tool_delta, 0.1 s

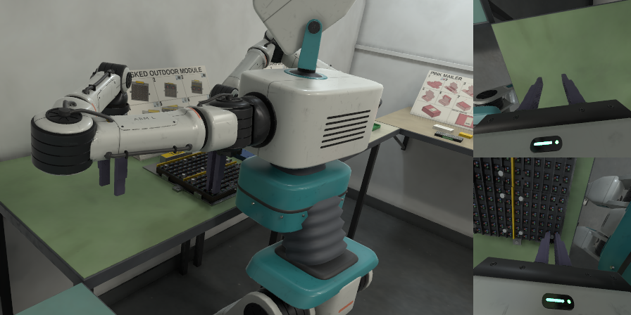R 0 509 1008, 0 100 0, 76 0 -64, 12. L -241 460 860, 0 100 0, -77 0 64, 50. Base. Camera 551, 5 38 92, 99 -13 0

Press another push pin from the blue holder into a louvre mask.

R513498483500500500506 L500500500500500500500 B500500500
